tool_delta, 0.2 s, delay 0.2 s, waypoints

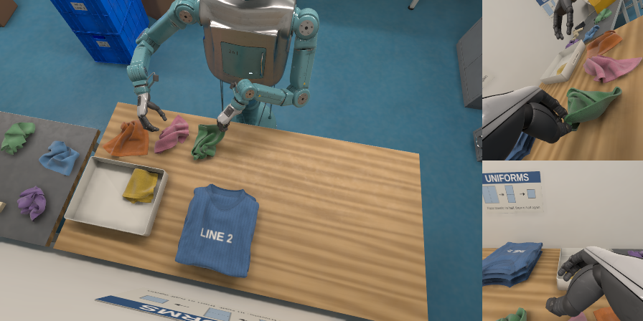R -361 981 562, 57 73 -37, -47 -8 -88, 45, tips 15 17 124, 21 76 125, 4 76 125. L -85 1075 594, -7 99 -7, 73 10 68, 0, tips 15 -43 123, 22 -58 126, 4 -48 122. Base. Camera 1982, -1 93 37, 100 1 0

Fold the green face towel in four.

R506485510497507503499t500500500i500499500m500500500 L478472443505498493500t503480490i498518492m500501499 B500500500
